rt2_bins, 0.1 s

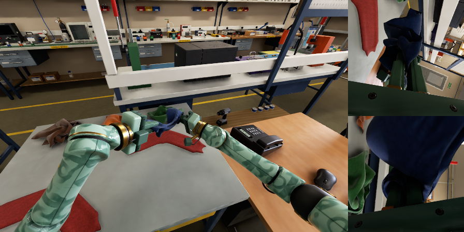R 651 -59 957, 71 70 2, -25 22 94, 4. L 521 26 1017, 69 -59 -42, 31 -28 91, 6. Base. Head -6 38. Camera 179 -9 1322, 78 -8 -61, -10 -99 0

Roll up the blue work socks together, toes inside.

0 128 128 128 128 128 128 245 128 128 128 128 128 128 246 128 128 128 128 128
